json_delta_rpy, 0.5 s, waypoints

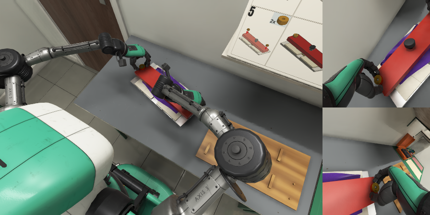R 535 -107 68, -1 0 -100, 58 -81 0, 31, tips 15 24 124, 23 68 125, 6 70 125, -10 43 57, -22 42 51. L 615 198 71, 1 0 -100, -86 50 -1, 33, tips 15 -23 124, 24 -71 125, 6 -71 126, -10 -40 61, -21 -39 56. Base. Camera 205 -245 783, 33 31 -89, 52 -85 -10

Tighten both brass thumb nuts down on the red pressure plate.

{"right": {"position": {"x": -2.3, "y": -2.1, "z": -0.4}, "rotation": {"roll": 0.4, "pitch": 0.0, "yaw": 53.5}, "thumb": {"thumb_x": -0.2, "thumb_y": -0.2, "thumb_z": 0.0}, "index": {"index_x": 0.0, "index_y": 1.5, "index_z": 0.0}, "middle": {"middle_x": 0.0, "middle_y": 0.3, "middle_z": -0.1}, "ring": {"ring_x": 0.1, "ring_y": -1.9, "ring_z": 8.1}, "little": {"little_x": 0.8, "little_y": -2.1, "little_z": 9.0}}, "left": {"position": {"x": 0.6, "y": -2.6, "z": -0.6}, "rotation": {"roll": 0.3, "pitch": 0.4, "yaw": 54.3}, "grip": 0.35, "thumb": {"thumb_x": 0.1, "thumb_y": 0.3, "thumb_z": 0.0}, "index": {"index_x": -0.1, "index_y": 0.2, "index_z": -0.1}, "middle": {"middle_x": 0.2, "middle_y": -0.2, "middle_z": 0.0}, "ring": {"ring_x": 0.0, "ring_y": 0.0, "ring_z": 4.0}, "little": {"little_x": 0.8, "little_y": 0.1, "little_z": 3.6}}, "base": {"forward": 0.1, "left": 0.0, "turn_left": 0.0}}
